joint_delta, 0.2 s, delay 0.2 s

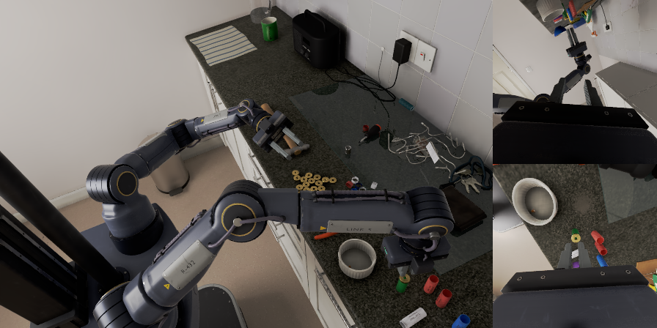R joints -13 61 -64 44 36 84 79, 640 -329 112, 4 1 -100, 96 -27 4, 12. L joints 48 92 99 90 143 -46 90, 555 36 210, 16 -99 4, 86 16 48, 36. Torso joints 528. Camera 307 -559 844, 13 68 -72, 92 -35 -17

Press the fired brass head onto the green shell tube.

R404425468692531357568512
